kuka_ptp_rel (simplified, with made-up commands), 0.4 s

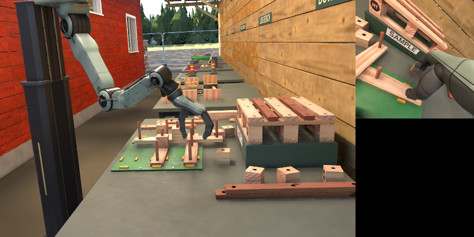R joints 28 29 86 20 -85 -30, 688 -229 108, -1 1 -100, 99 10 -1, 62, tips 19 16 148, 27 97 150, 5 96 150, -17 97 145. Torso joints 666. Base. Camera 946 -1457 459, -25 94 -22, 97 25 -5

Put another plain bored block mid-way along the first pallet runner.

PTP_REL {A1 -2.29, A2 10.67, A3 -20.85, A4 -1.17, A5 10.82, A6 -0.47}
GRIP(61.8)
